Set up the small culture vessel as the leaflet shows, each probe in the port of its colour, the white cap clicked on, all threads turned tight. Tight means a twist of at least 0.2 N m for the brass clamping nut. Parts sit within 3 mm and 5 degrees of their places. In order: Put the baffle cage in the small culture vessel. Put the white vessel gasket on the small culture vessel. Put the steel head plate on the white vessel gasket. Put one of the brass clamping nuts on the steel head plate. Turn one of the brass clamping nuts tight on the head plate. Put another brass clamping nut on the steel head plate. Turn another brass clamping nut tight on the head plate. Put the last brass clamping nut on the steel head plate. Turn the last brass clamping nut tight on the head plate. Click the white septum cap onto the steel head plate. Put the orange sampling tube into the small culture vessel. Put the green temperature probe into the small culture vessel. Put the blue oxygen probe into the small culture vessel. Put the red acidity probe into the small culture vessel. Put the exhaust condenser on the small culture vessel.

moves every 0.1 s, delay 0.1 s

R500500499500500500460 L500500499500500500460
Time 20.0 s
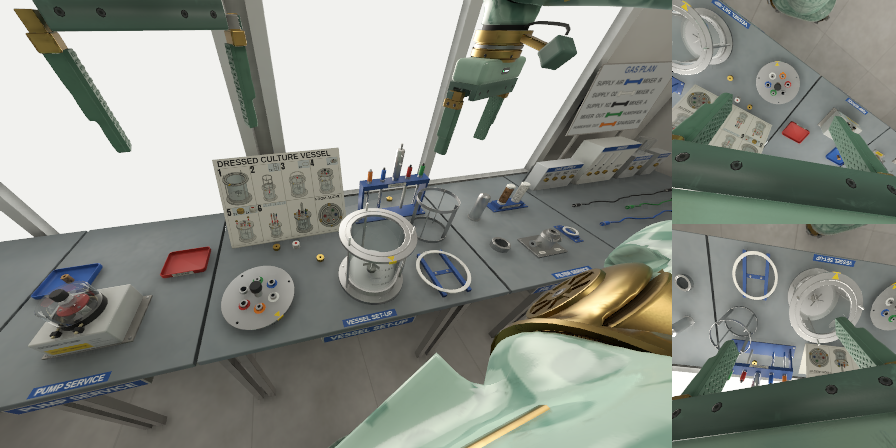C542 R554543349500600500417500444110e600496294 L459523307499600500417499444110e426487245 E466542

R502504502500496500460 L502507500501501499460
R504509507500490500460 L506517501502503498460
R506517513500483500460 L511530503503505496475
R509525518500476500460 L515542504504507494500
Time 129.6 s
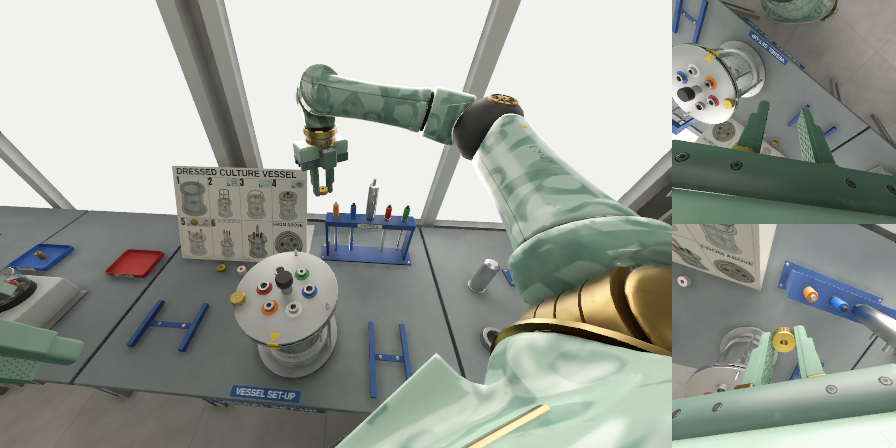C542 R485580359500600501581499558024e554531336 L424565266520597513408523469034e373512197 E466542

R483499453500468500500
R485499453500468500500
R486502453499469500500
R488511459499473500500
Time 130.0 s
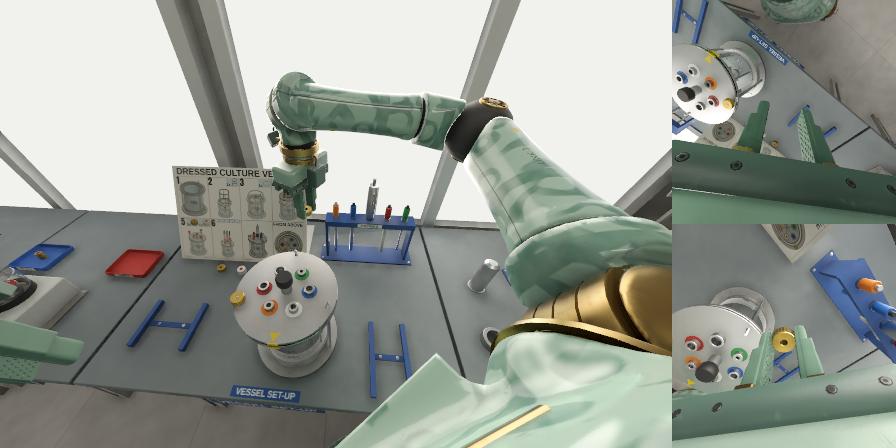C542 R479580341500600501549499587024e551532337 L424565266520597513408523469034e373512197 E466542

R490520468499478500500
R494522481499488500500
R498520492500496500500
R500511497500499500500
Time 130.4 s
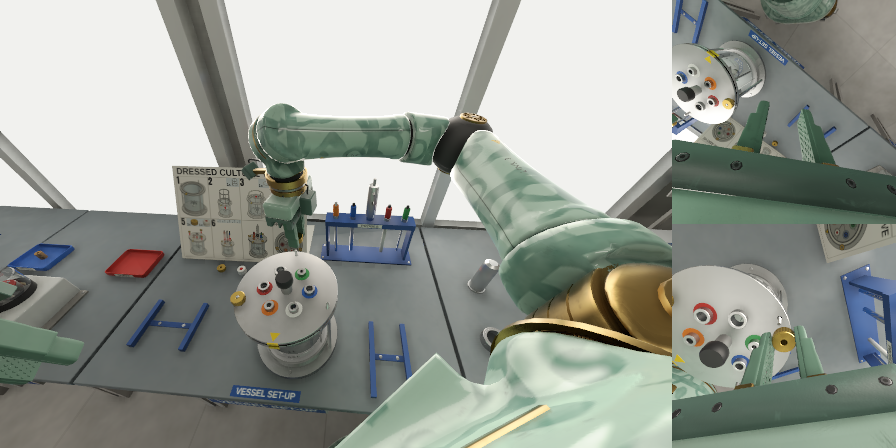C542 R475588329500600500524500597024e547537337 L424565266520597513408523469034e373512197 E466542

R501503499
hold
hold
R497500500
R494502500
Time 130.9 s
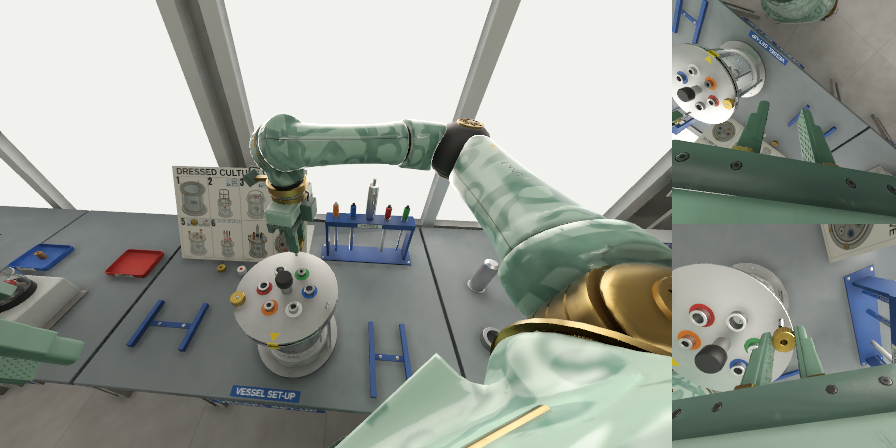C542 R475590329500600500523500597024e547539337 L424565266520597514408523469034e373512197 E466542

R496504500
R499505500
R500506500
R501508500
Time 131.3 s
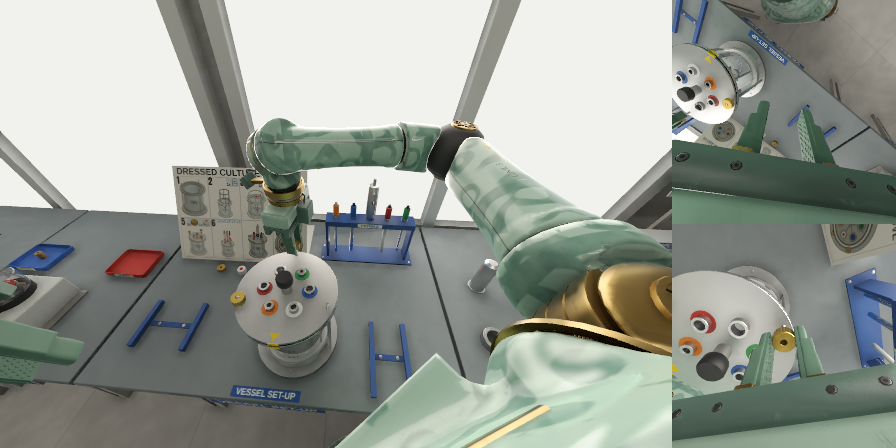C542 R474592329500600500523500597024e546541337 L424565266520597513408523469034e373512197 E466542

hold
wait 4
R500503500
R500503501
hold
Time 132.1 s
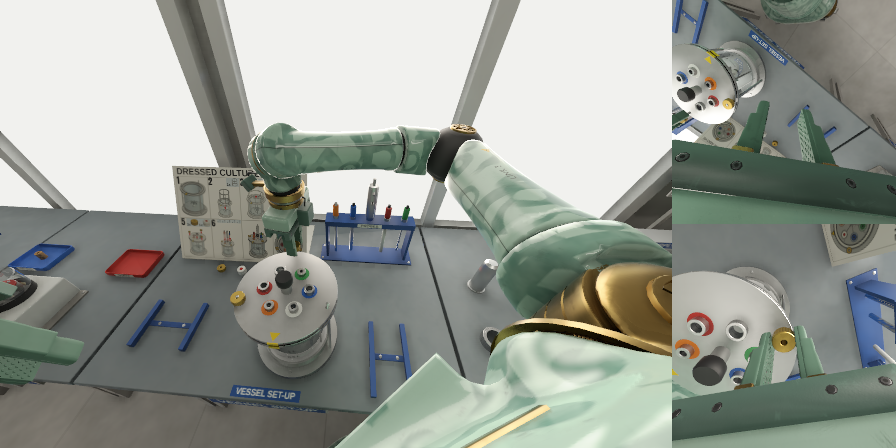C542 R473593329500600500523500597024e545542338 L424565266520597514408523469034e373513197 E466542

R499503500
R499503499
hold
R501503498
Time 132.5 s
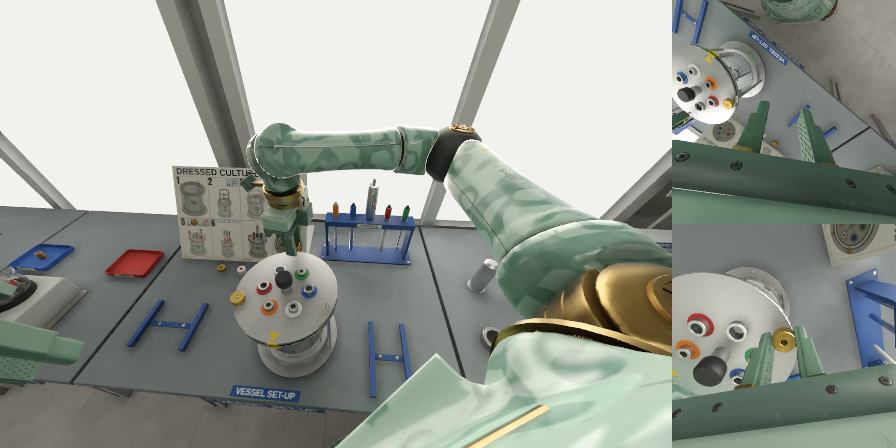C542 R473593329500600500523500597024e545542337 L424565266520597514408523469034e373513197 E466542

hold
R502503499
hold
R502502500
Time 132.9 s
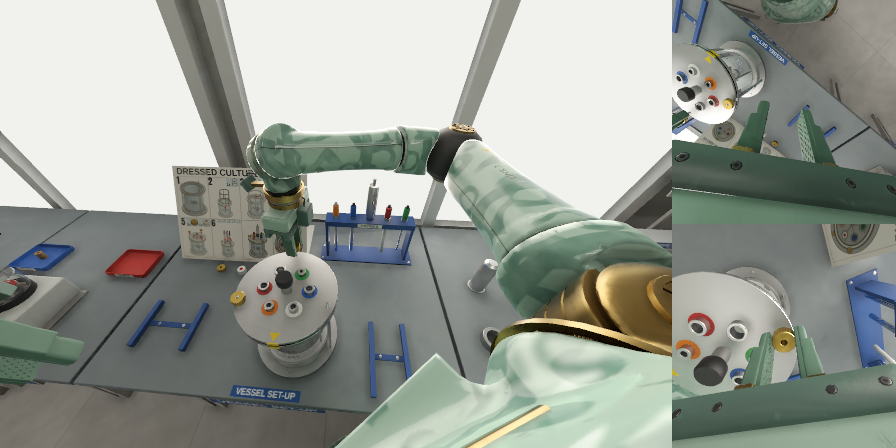C542 R473593329500600500523500597024e545542337 L424565266520597514408523469034e373512197 E466542

R501500501
R501499502
R500499502
hold
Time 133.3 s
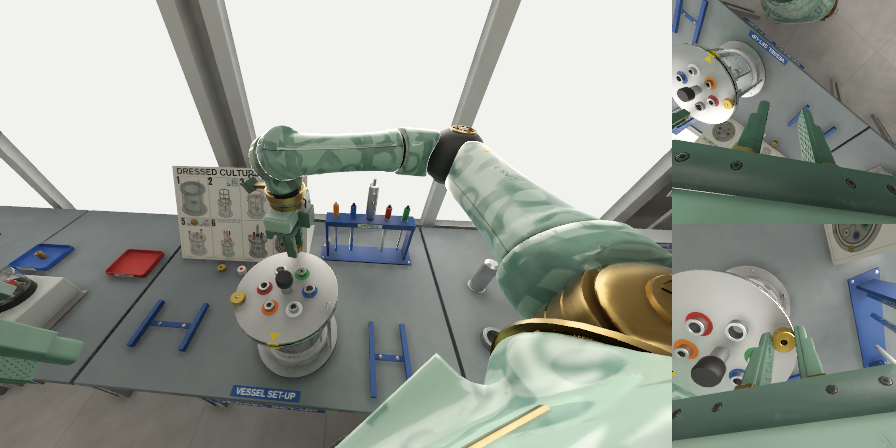C542 R474594329500600500523500597024e546542337 L424565266520597514408524469034e373512197 E466542

R499499502
hold
R500499501
hold
hold
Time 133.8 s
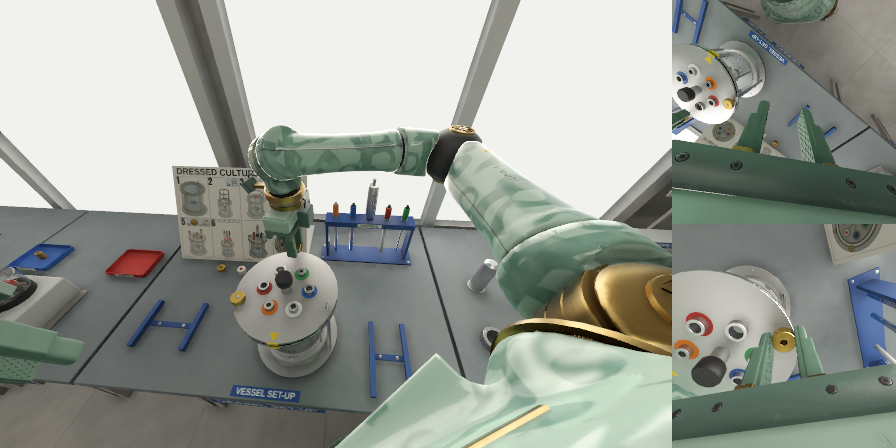C542 R474594329500600500523500597024e546542337 L424565266520597514408523469034e373512197 E466542

hold
R500504500
R500509500501503500500
R500507500500521500500
R500501500500541501500
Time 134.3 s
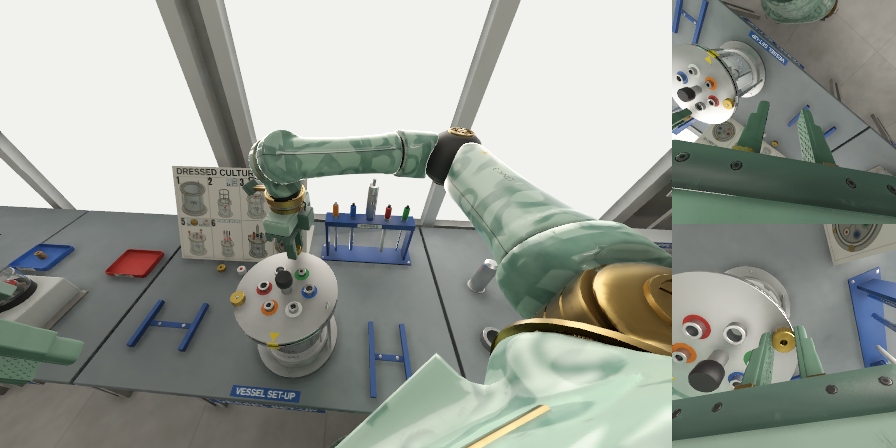C542 R474596329500600500525500597024e545543337 L424565266520597514408523469034e373512197 E466542

R500500500500549501500
R500500500500550500500
R500500500500550500500
R500500500499551501500e500485499
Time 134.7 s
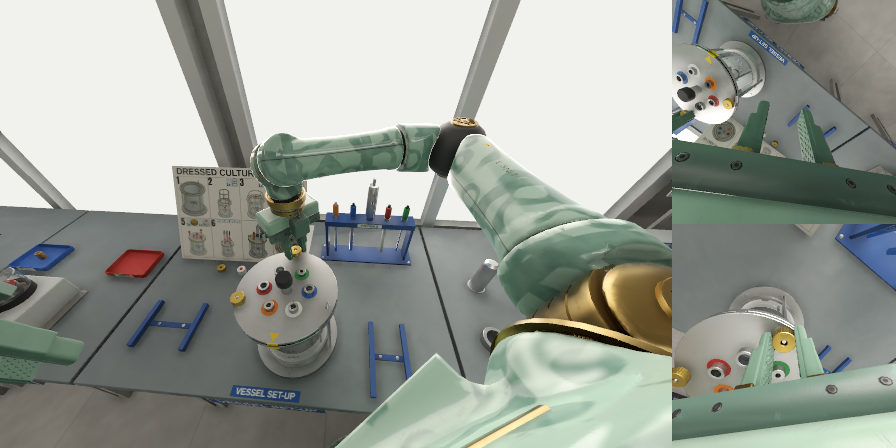C542 R474596329500600500581500559024e545538337 L424565266520597514408523469034e373512197 E466542

R500500500499550501500
R500500500500550500500
R500500500500550500500
R499499500500550501500
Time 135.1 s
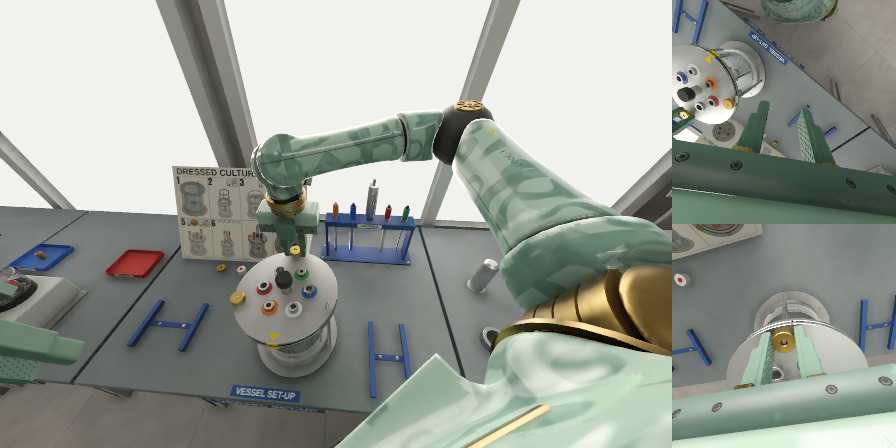C542 R474597329500600500597500475024e545531337 L424565266520597513408523469034e373513197 E466542

R499499500500550501500
R499499500500550501500
R499499500500550501500e497483497 Le500500500
R499499500500550501500
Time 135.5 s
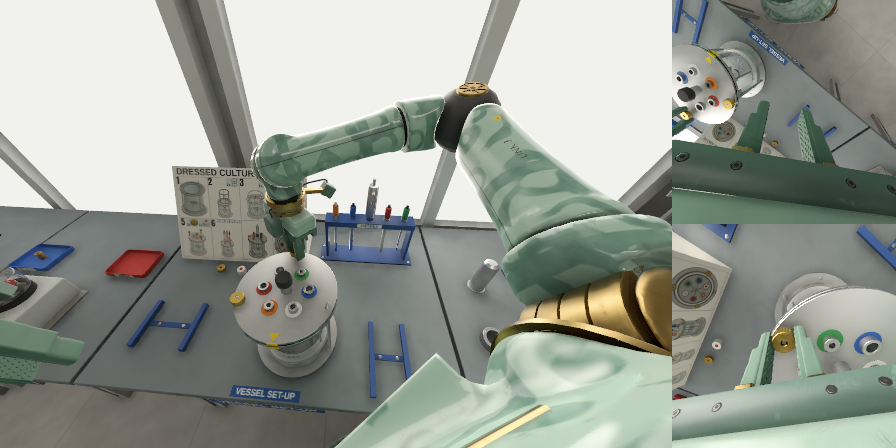C542 R474597329500600500560500420024e544526336 L424565266520597513408523469034e373513197 E466542

R499499500500551501500
R499499500500551501500
R499499500500550501500
R499499500500550501500
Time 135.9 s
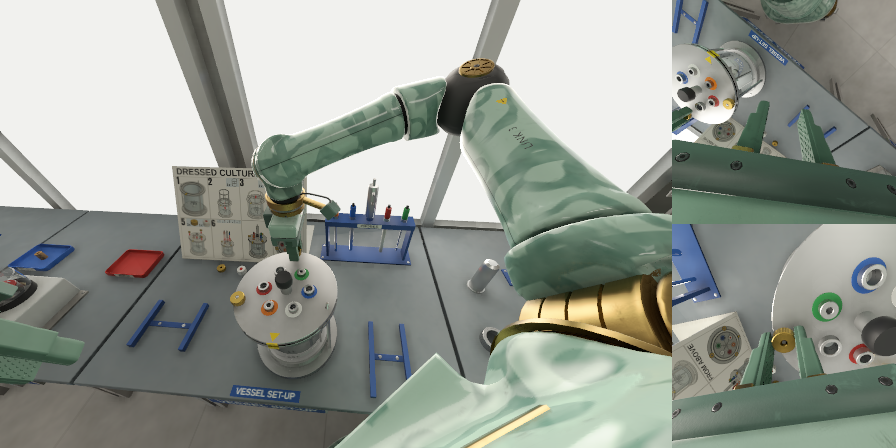C542 R474597329500600500486500401024e542519334 L424565266520597513408523469034e373513197 E466542

R499499500500550501500
R499499500499550501500e493483493
R499499500499550501500e496488495
R499499500500550501500e499498499
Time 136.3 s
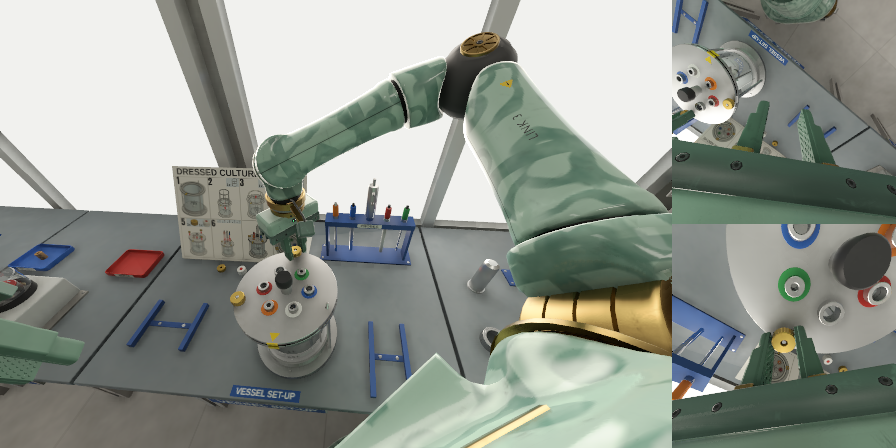C542 R474597329500600500421500439024e540512332 L424565266520597513408523469034e373513197 E466542

R499499500500550501500e500500500
R499499500500550501500e500500500
R499499500500550501500 L500500500
R499499500500546501500
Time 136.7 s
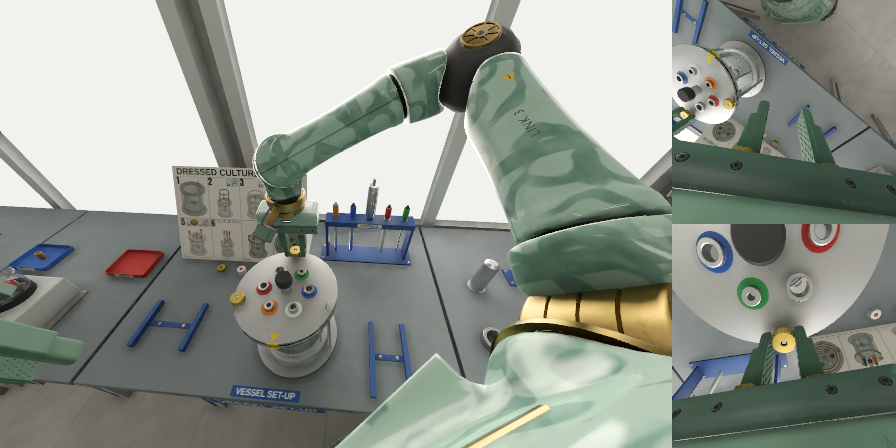C542 R474597329500600500401500512024e540511331 L424565266520597514408523469034e373513197 E466542

R499499500500529501500
hold
hold
hold
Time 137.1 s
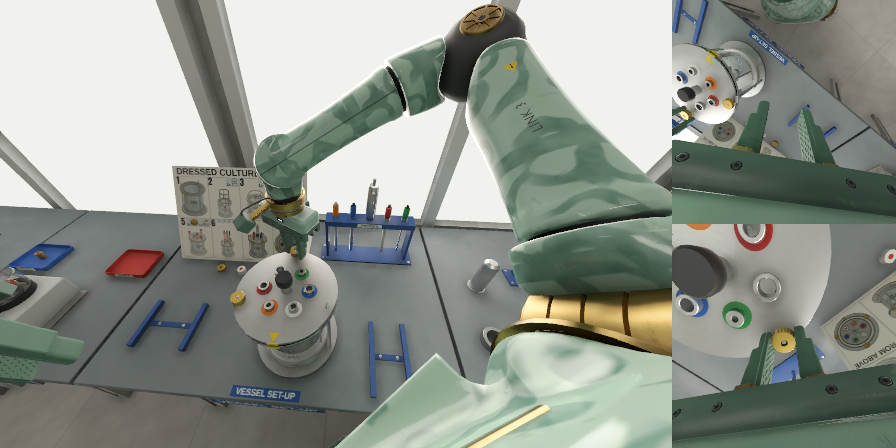C542 R474597329500600500416500554024e538508330 L424565266520597514408523469034e373512197 E466542

R499499500500500501510
hold
hold
R500499499500499500500
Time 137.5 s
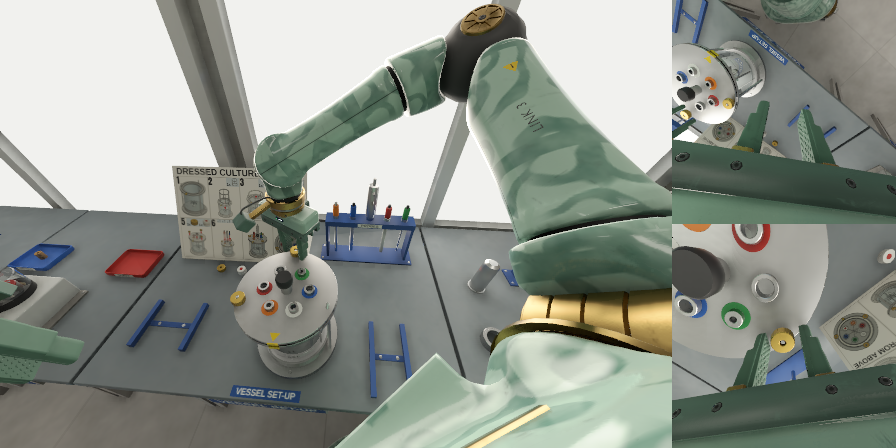C542 R474596329500600500416500554034e538508329 L424565266520597513408523469034e373512197 E466542

R500499499500487500500
R500500500500465500500
R501500500501450499500
R501500500501447500500
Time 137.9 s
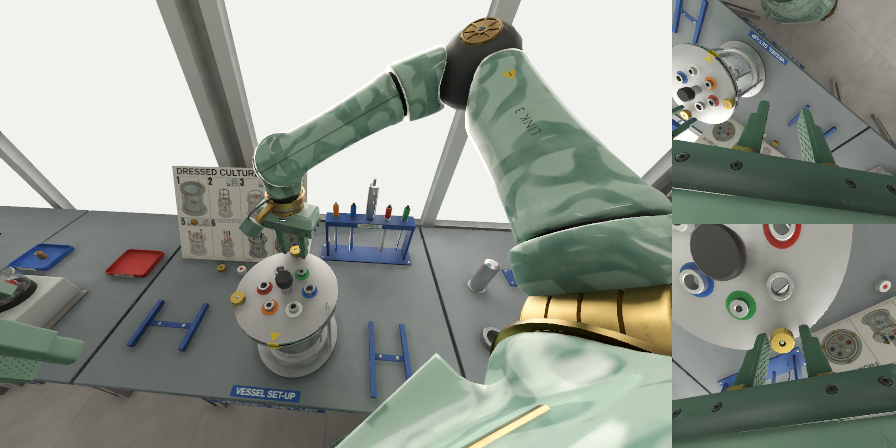C542 R474596329500600500402500521034e539510331 L424565266520597514408524469034e373512197 E466542

R501500500500447500500
R501500500500446499500
R500500500501446499500
R500500500501446500500
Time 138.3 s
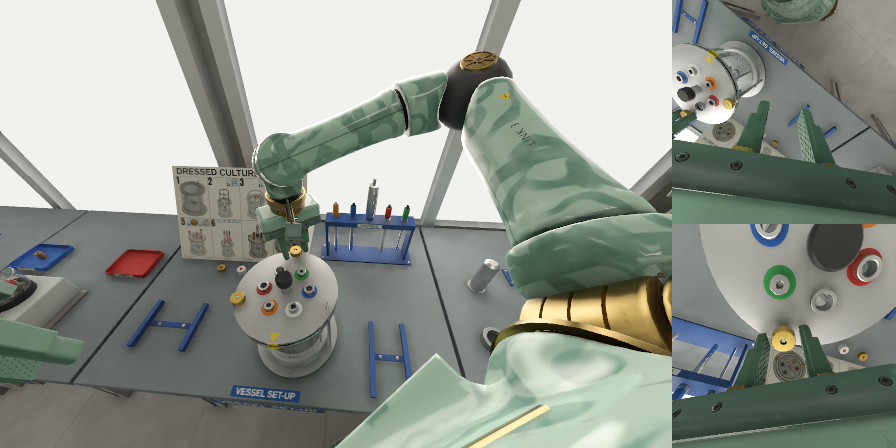C542 R474596329500600500425500434034e543520334 L424565266520597514408523469034e373512197 E466542

R500500499500446500500
R501500499500446499500
R501500500501446499500
R500500500500446500500
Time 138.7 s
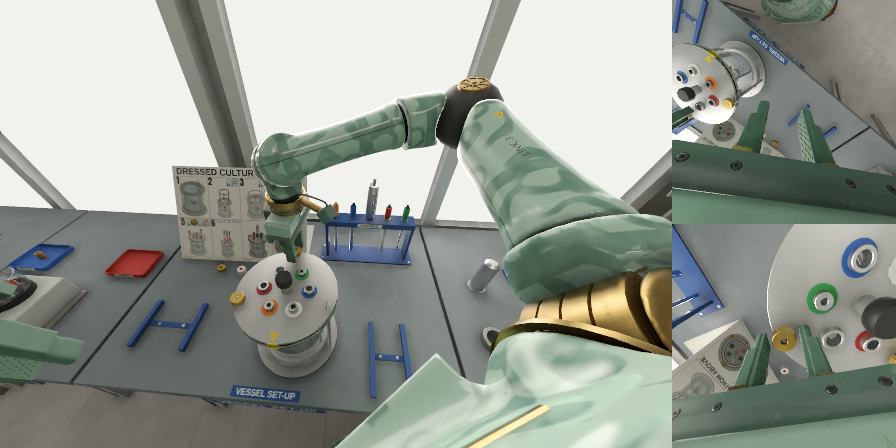C542 R474596329500600500489500401034e544526336 L424565266520597514408523469034e373512197 E466542

R500500499500446500500
R501500499501447499500
R501500500501447499500
R500500500500446500500
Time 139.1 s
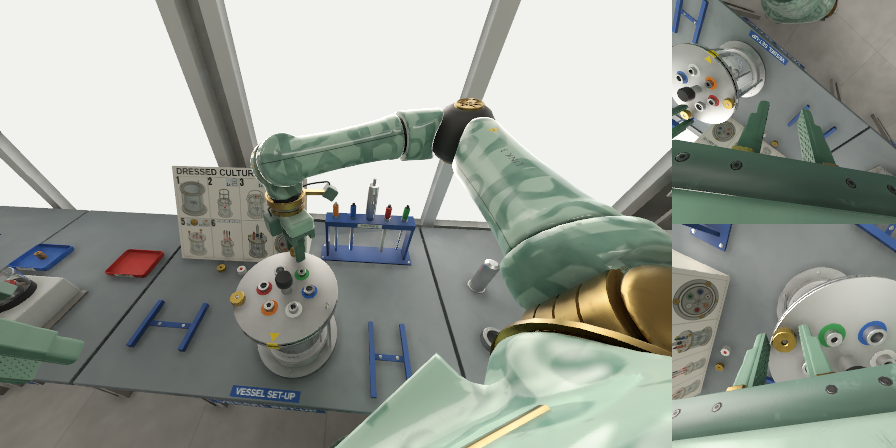C542 R474596329500600500573500432034e545534337 L424565266520597514408523469034e373512197 E466542

R500500500500446500500
R500499500501446500500
R500499500501446500500
R500500499500446500500
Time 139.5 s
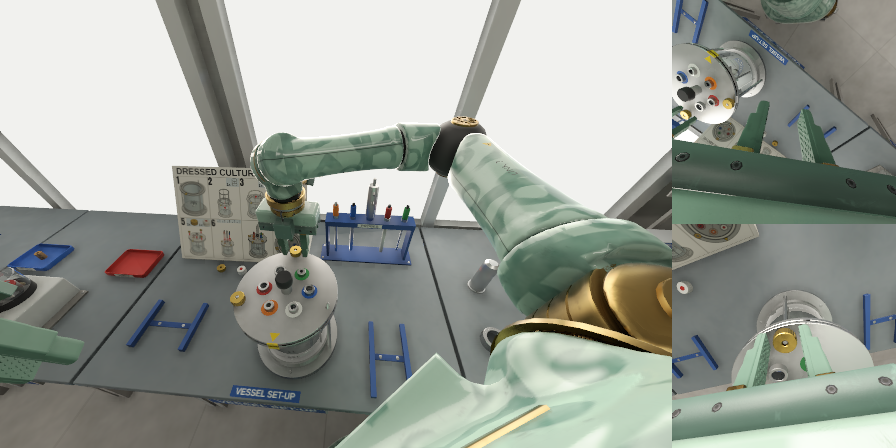C542 R473596329500600500600500498034e546539337 L424565266520597513408523469034e373512197 E466542

R501500499500446499500
R501500500501446500500
R500500500500446500500
R500500499500446499500
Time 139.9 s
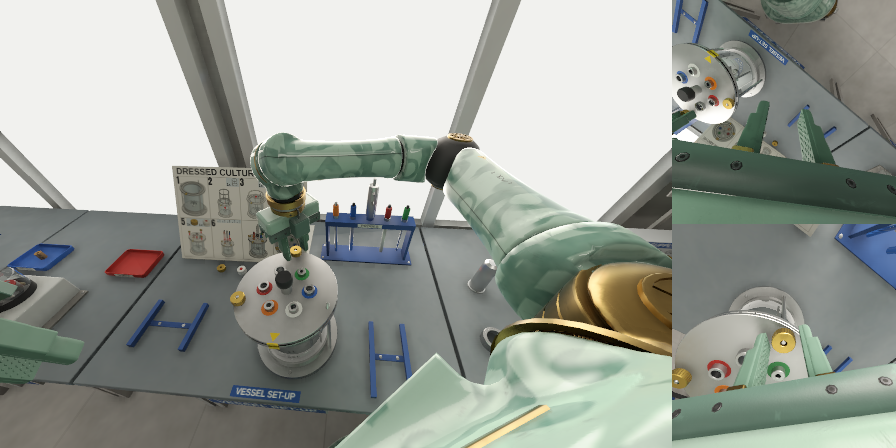C542 R474596329499600500568500573034e546545337 L424565266520597513408523469034e373512197 E466542

R500500499500447500500
R500500499500447500500
R501500500501458500500
R501500500501480500500
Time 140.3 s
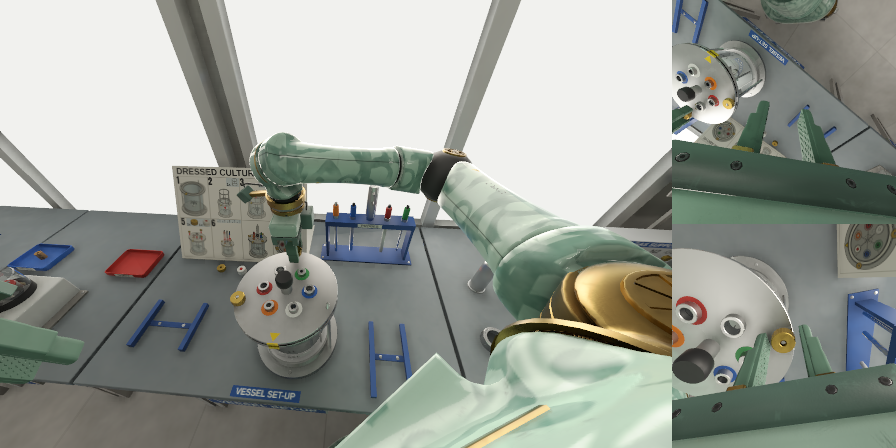C542 R474596329500600500495500600034e545551337 L424565266520597513408523469034e373512197 E466542

hold
R500499499
R500499499500501500466
hold
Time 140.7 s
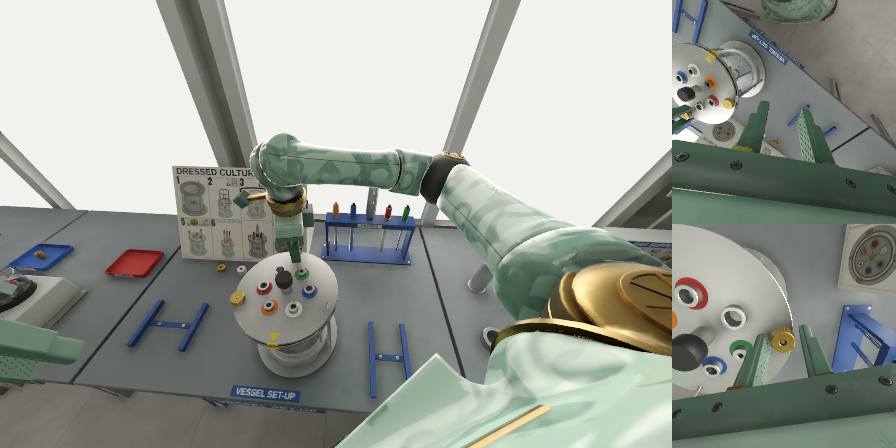C542 R474596329500600501485499599034e545553336 L424565266520597513408523469034e373512197 E466542

hold
hold
R500499500500512500500
R500499500500534500500
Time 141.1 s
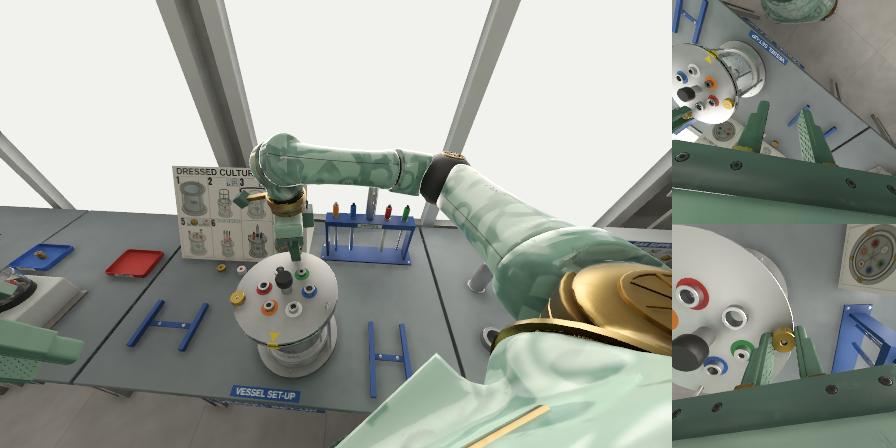C542 R474596328500600500493500600024e545552337 L424565266520597513408523469034e373512197 E466542

R500499500500550501500
R500499501500554501500
R500499501499554500500
R500499501500554500500
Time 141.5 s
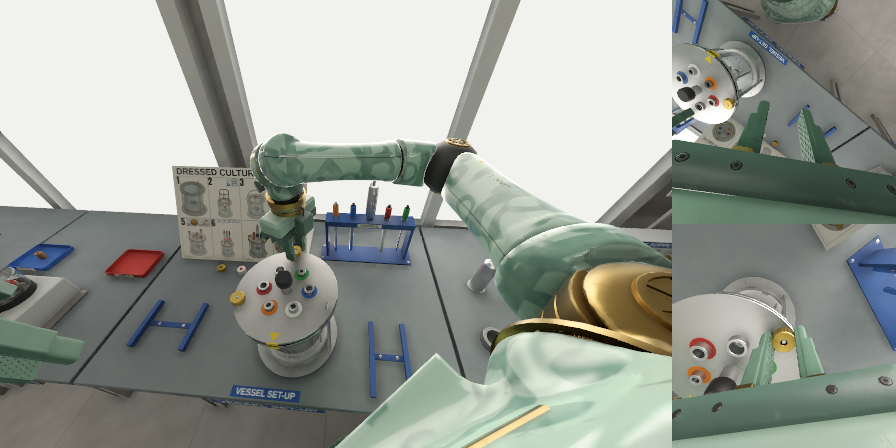C542 R474597329500600500566500575024e546546337 L424565266520597514408523469034e373512198 E466542

R500499501500554500500
R500499501500554501500
R500499501500554501500
R500499501500554500500
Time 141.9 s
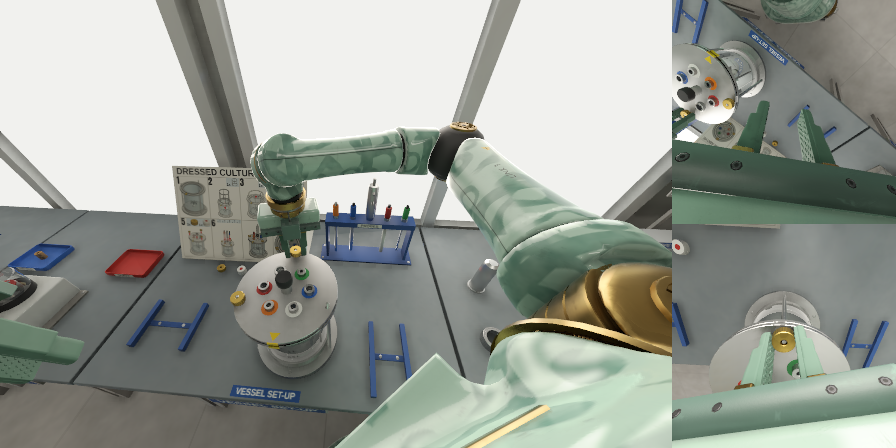C542 R474597329500600500599500512024e546541337 L424565266520597514408523469034e373512198 E466542

R500499501500554500500
R500499501500554500500
R500499501500554500500
R500499501500554501500
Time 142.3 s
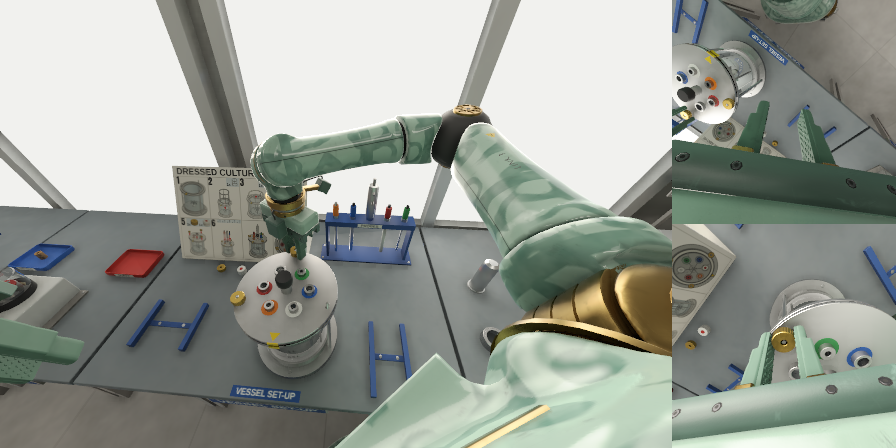C542 R474597329500600500575500434024e545534337 L424565266520597514408523469034e373512198 E466542

R500498501500554501500
R500498501500554500500
R500498500500554500500
R500498500500554500500
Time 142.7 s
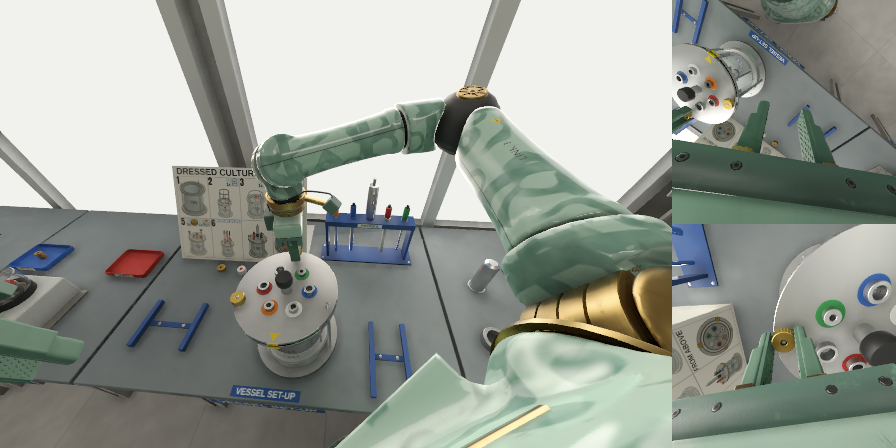C542 R474597329500600500502500400024e545528336 L424565266520597513408523469034e373512197 E466542

R500498500500554500500
R499498500500554501500
R499498500500554501500
R499498500500554501500
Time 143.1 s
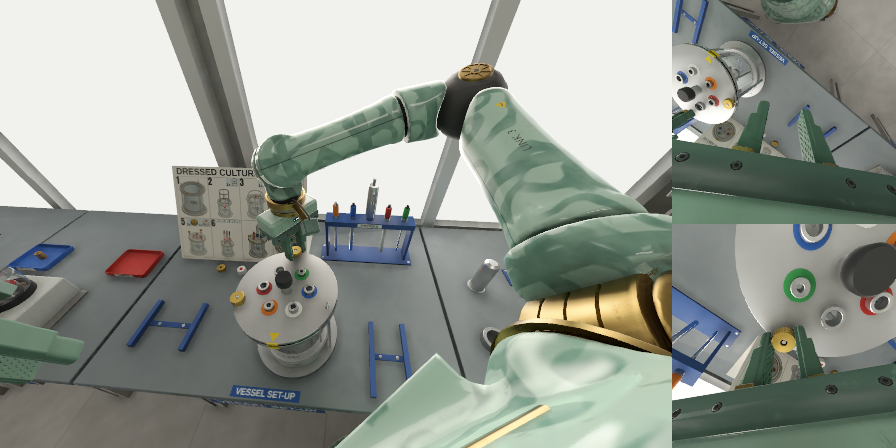C542 R474597329500600500420500440024e542520334 L424565266520597513408523469034e373512197 E466542

R499498500500554501500
R499498500500554501500
R499498500500554501500
R499498500500553501500
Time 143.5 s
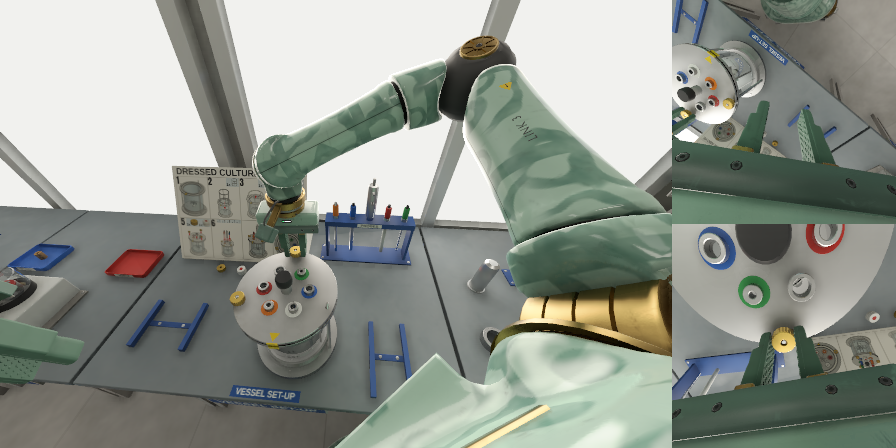C542 R474597329500600500400500508024e541515332 L424565266520597513408523469034e373512197 E466542

R499498500500541501500
R499498500500520501500
hold
hold
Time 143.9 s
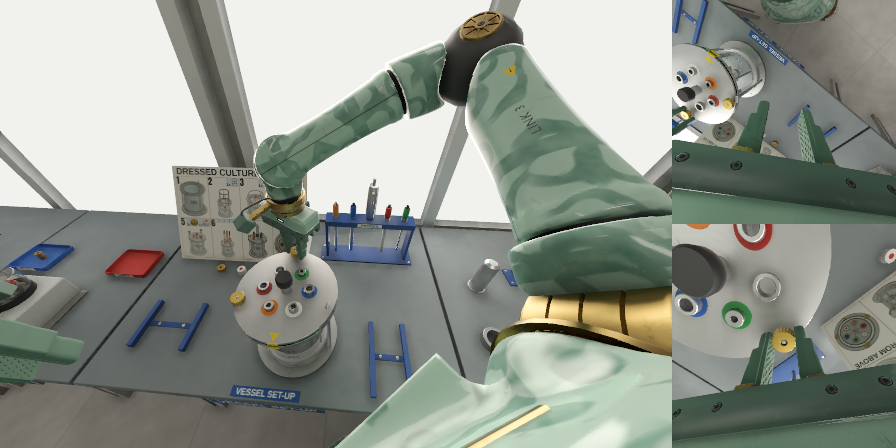C542 R474597329500600500416500554024e539509330 L424565266520597513408523469034e373512197 E466542

R499498500500499501510
hold
hold
R500500499
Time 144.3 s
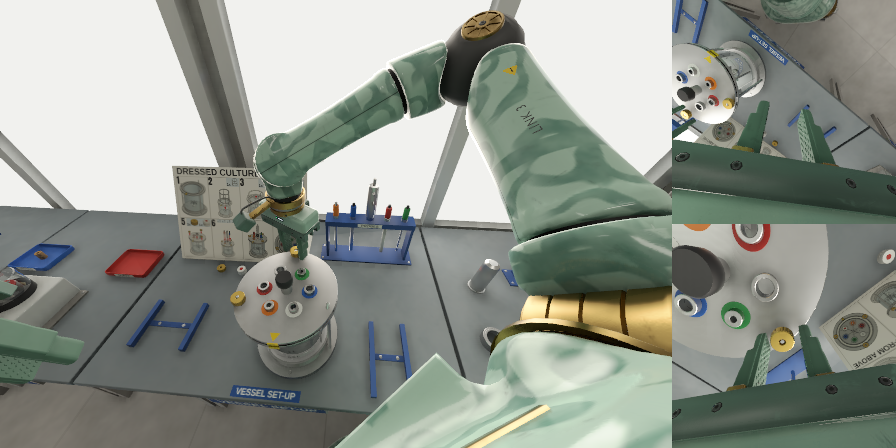C542 R474596329500600500416500554034e539509330 L424565266520597514408523469034e373512197 E466542

R500500499500496500500
R500500499500477500500
R500500500500456500500
R501500500501447499500
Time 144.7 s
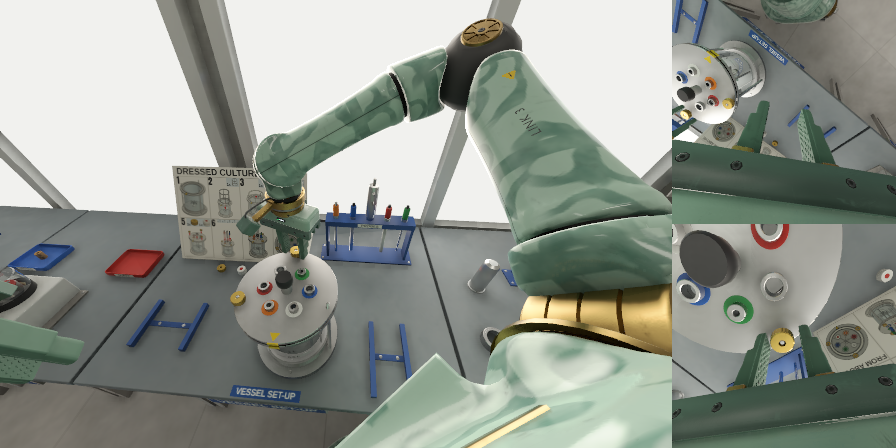C542 R473596329499600500405499531034e540511331 L424565266520597514408524469034e373512197 E466542

R501499500501446499500
R501499499500446500500
R500500499500447500500
R500500500501446500500
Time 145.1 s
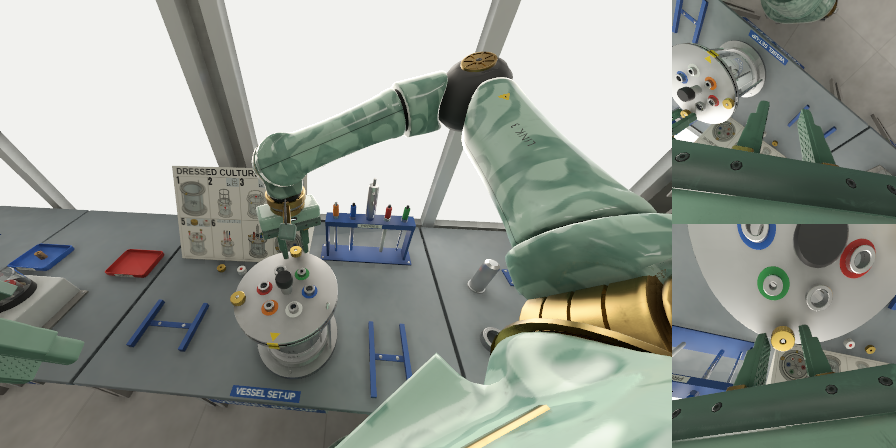C542 R474596328499600500418499442034e543520334 L424565266520597514408523469034e373513197 E466542

R500500500501446499500
R501500500500446499500
R501500500500446499500
R501500499501447500500
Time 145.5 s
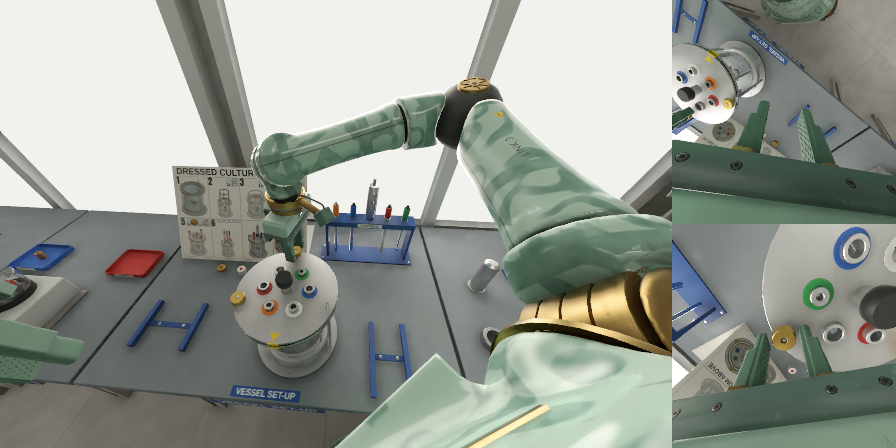C542 R474596329500600500478500402034e544526336 L424565266520597514408524469034e373513197 E466542

R500500499500447500500
R500500500500446499500
R500500500501446500500
R500500500501446500500
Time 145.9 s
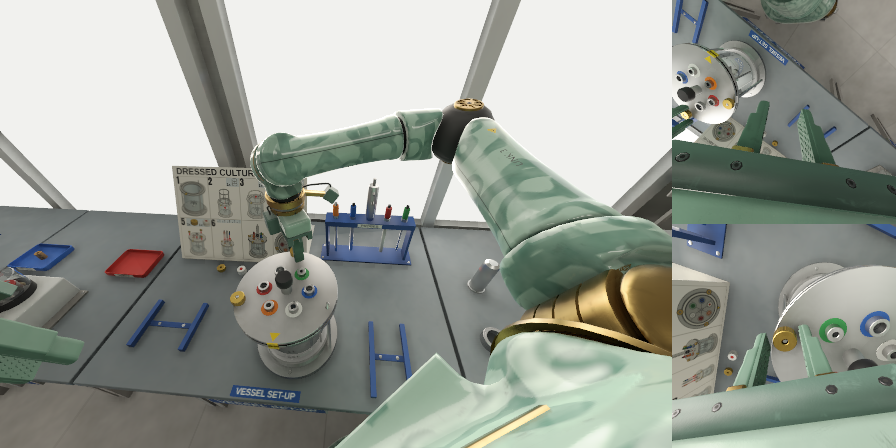C542 R474596329500600500557500418034e545532337 L424565266520597514408523469034e373513197 E466542

R501500500500446500500
R501500499500446500500
R500499499501446500500
R500499500501446499500
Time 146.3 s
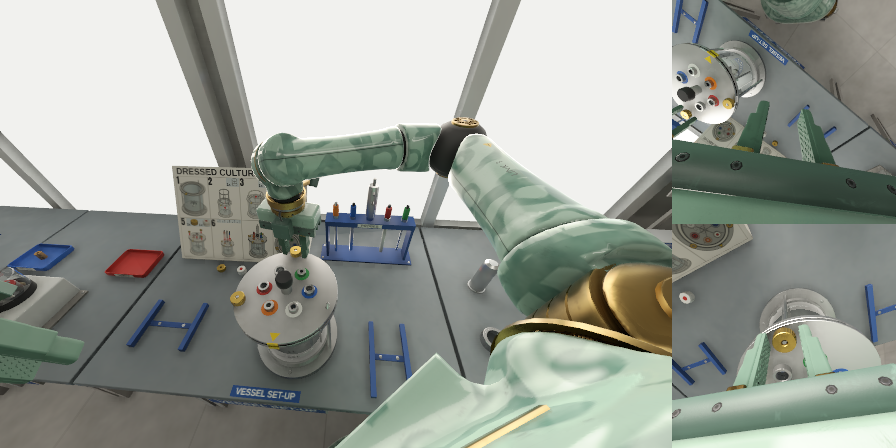C542 R474596329499600500599501488034e546539337 L424565266520597513408523469034e373512197 E466542

R500500500501446499500
R500500500500447500500
R501500499500446500500
R501500499500446500500
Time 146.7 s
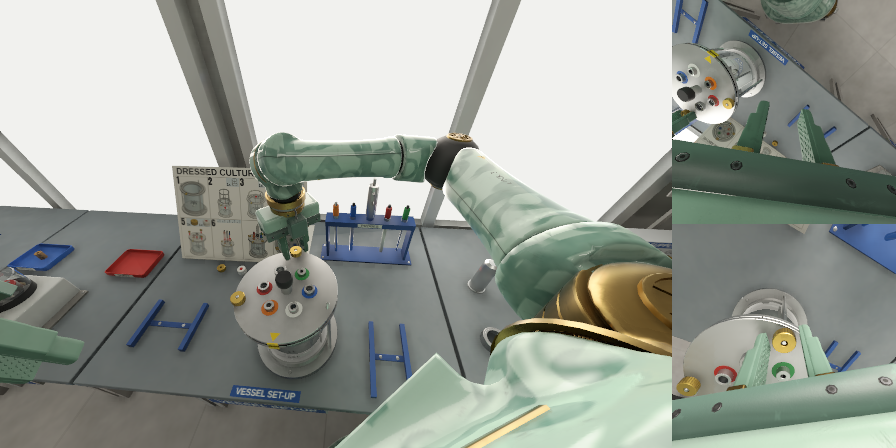C542 R474596329500600500568500573034e546547337 L424565266520597513408523469034e373512197 E466542

R500500499500446500500
R500500500501446500500
R500500500501450500500
R500500499500470499500
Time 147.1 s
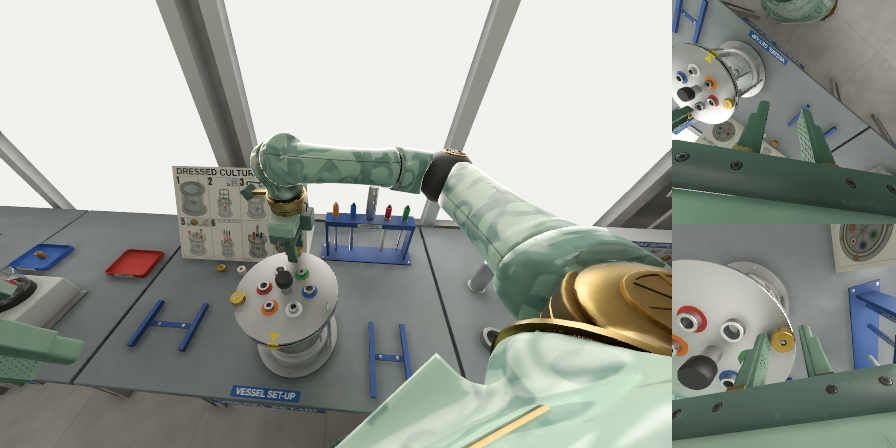C542 R474596329499600500503500600034e545552337 L424565266520597513408523469034e373512197 E466542

R500499499500490499500
hold
R501500500500500500466
hold
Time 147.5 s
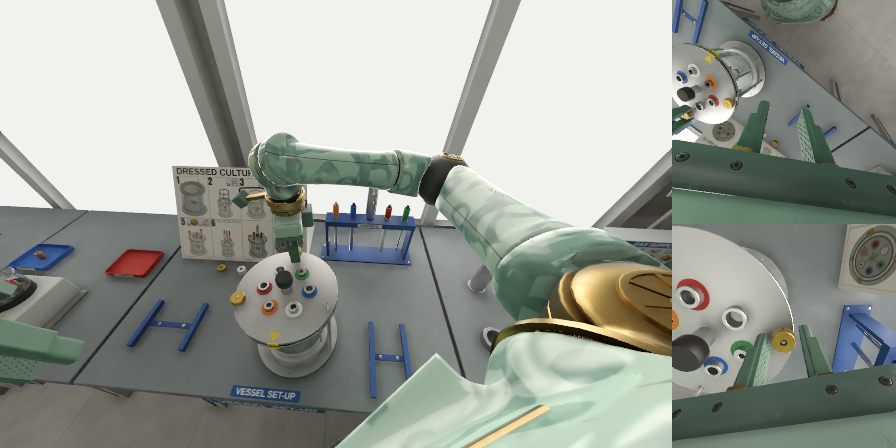C542 R473596329500600500485500599030e545553336 L424565266520597513408523469034e373512197 E466542

hold
hold
R501500501500504500500
R501500501500524501500
R501500501500544501500
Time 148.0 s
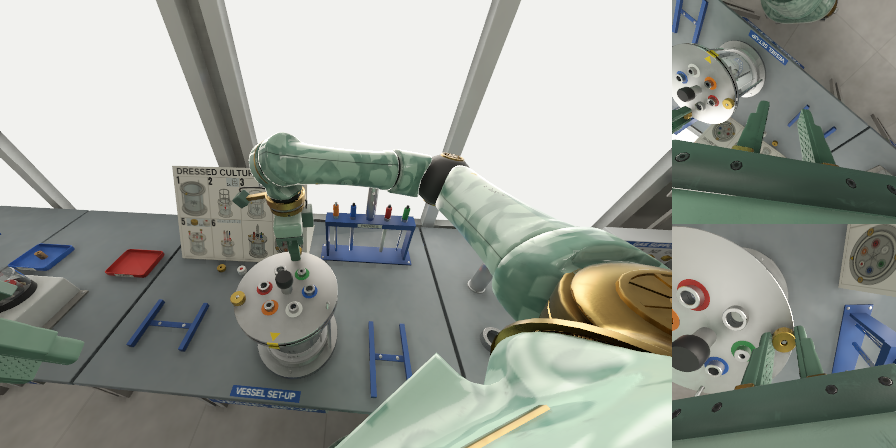C542 R474596329500600500487500599024e545553337 L424565266520597514408524469034e373512197 E466542

R501500500500553500500
R501500500500555500500
R500500500500555500500
R500499500500555500500
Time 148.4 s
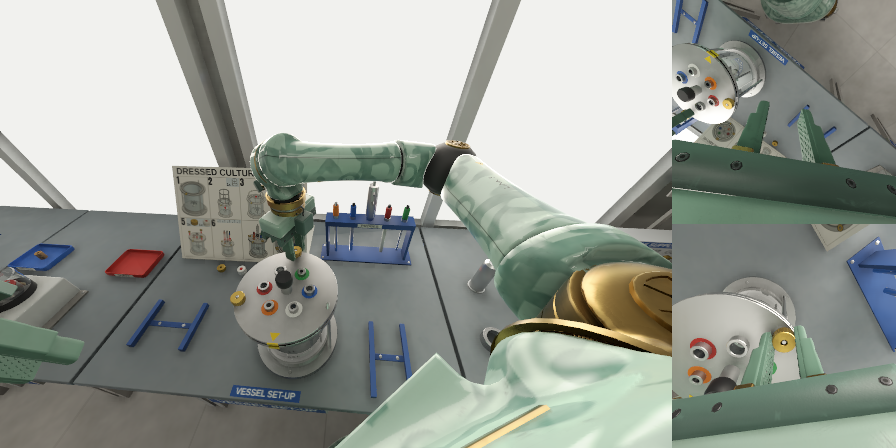C542 R474596329499600500558500582024e546547337 L424565266520597513408523469034e373512197 E466542

R500499500499554500500
R500499500499554501500
R500499500500554501500
R500499500500554500500
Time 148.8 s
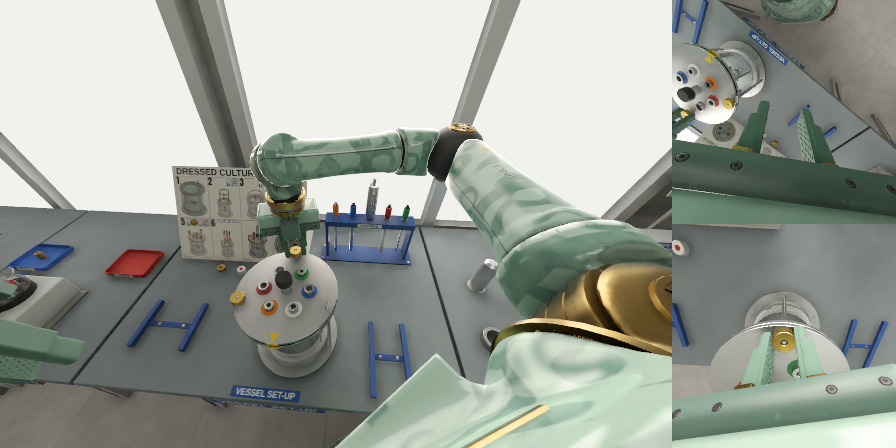C542 R474597329500600500600500501024e546539337 L424565266520597513408523469034e373512197 E466542

R500499500500554500500
R500499500500554501500
R499499500500554501500
R499499500500554501500
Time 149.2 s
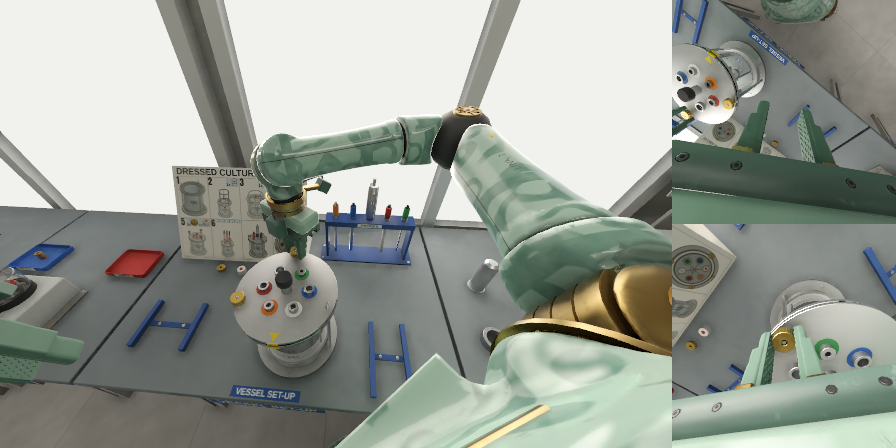C542 R474597329500600500575500434024e545534337 L424565266520597513408523469034e373512197 E466542

R499499500500554501500
R499499500500554501500
R499499500500554501500
R499499500500554501500
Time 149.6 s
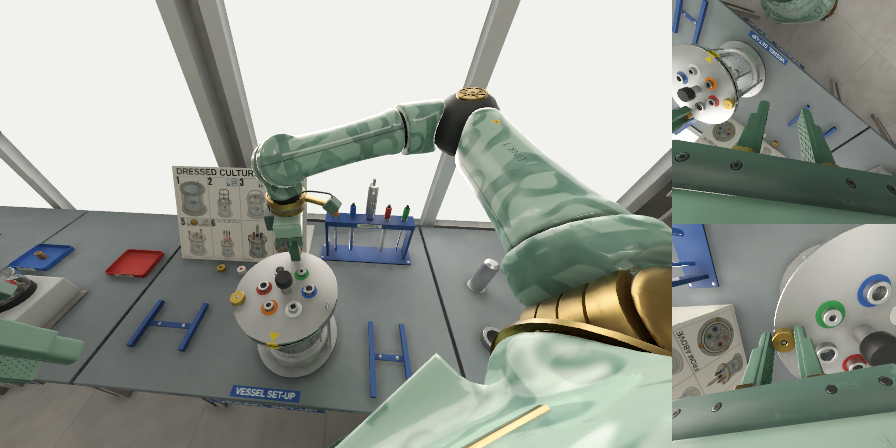C542 R474597329500600500491500400024e544526336 L424565266520597514408523469034e373512197 E466542

R499499500500554501500
R499498500500554501500
R499498501500553501500
R499498501500554501500
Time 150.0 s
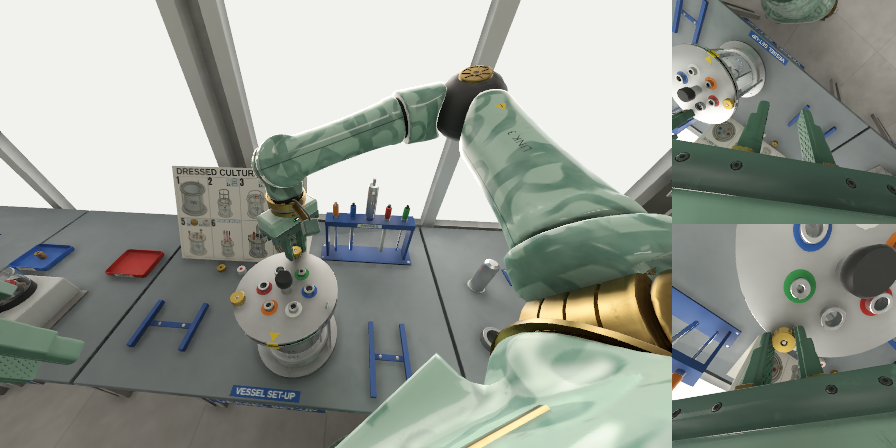C542 R474597328500600500427500432024e543521335 L424565266520597513408523469034e373512197 E466542

R499498501500554501500e494479493
R499498501500554501500
R499498501500554501500
R499498501500550501500
